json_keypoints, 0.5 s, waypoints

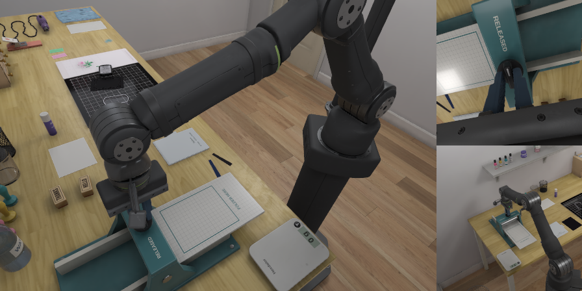R 487 -501 182, 0 0 -100, 71 -71 0, 15. Camera 754 -318 671, -72 -10 -69, -19 98 6
{"arm": {"points": [487.1, -500.4, 301.5, 474.5, -488.3, 181.5, 499.4, -513.1, 181.5]}}

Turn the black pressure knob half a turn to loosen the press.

{"arm": {"points": [487.5, -501.0, 301.5, 480.9, -492.7, 181.6, 492.9, -508.6, 181.5]}}
